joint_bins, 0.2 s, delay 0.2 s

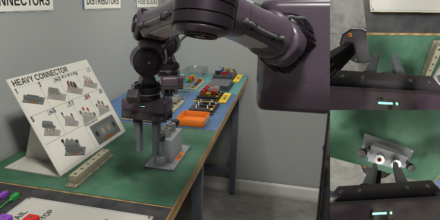R joints 115 12 -106 107 -72 19 162, 397 11 143, 0 0 -100, 38 -92 0, 38. L joints 129 64 -126 129 -79 12 -124, 371 268 132, 0 0 -100, 100 -8 0, 31. Torso joints 741. Base. Camera 75 1106 464, 28 -92 -26, -96 -29 0

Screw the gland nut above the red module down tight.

149 147 119 140 130 142 118 162 128 129 128 128 128 128 127 71 127 128 128 128
